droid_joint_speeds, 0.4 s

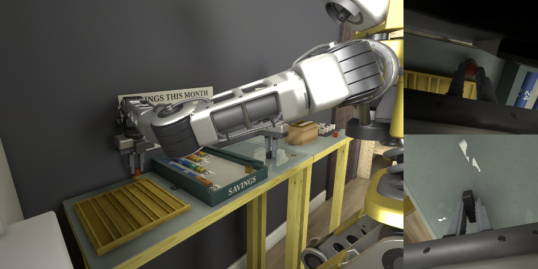R joints 98 31 -116 121 -95 68 4, 336 -97 820, 0 -1 -100, 100 -9 0, 16. L joints 66 43 -60 66 67 -83 10, 588 338 846, 21 -3 -98, -13 -99 0, 19. Torso joints 360. Base. Camera -47 671 1125, 68 -69 -25, -72 -69 -5

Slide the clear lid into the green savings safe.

[0.19, 0.03, 0.13, 0.08, 0.24, 0.12, -0.01, 1.00, 0.10, 0.04, 0.03, 0.11, 0.03, -0.16, 0.05, 1.00, 0.006, 0.000, 0.000, 0.000]
